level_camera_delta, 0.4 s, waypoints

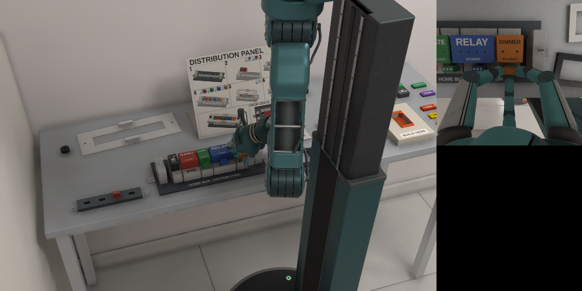R 60 1092 1260, -11 91 40, 96 20 -19, 18, tips 0 -20 153, 17 10 152, -11 6 150. Base. Camera 1159, -1 64 77, 100 2 0

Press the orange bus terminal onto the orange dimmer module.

R501504501500499501485t500505498i495497498m500500500 B500500500
